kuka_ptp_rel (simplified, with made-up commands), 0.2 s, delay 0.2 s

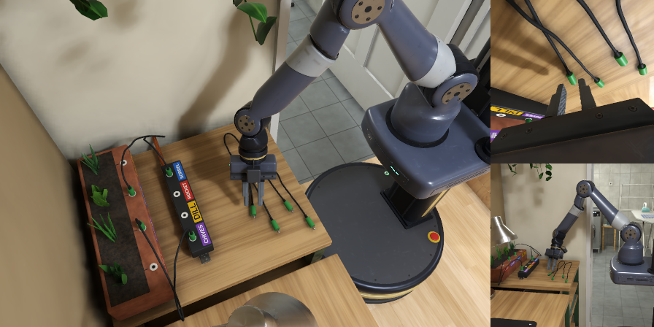R joints 11 53 90 44 41 -115, 543 9 42, 17 43 -88, -93 37 0, 24. Torso joints 508. Base. Camera 740 435 906, -21 -52 -83, -92 39 0

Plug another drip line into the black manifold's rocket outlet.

PTP_REL {A1 -0.14, A2 1.32, A3 -0.63, A4 0.15, A5 -0.19, A6 -1.07}
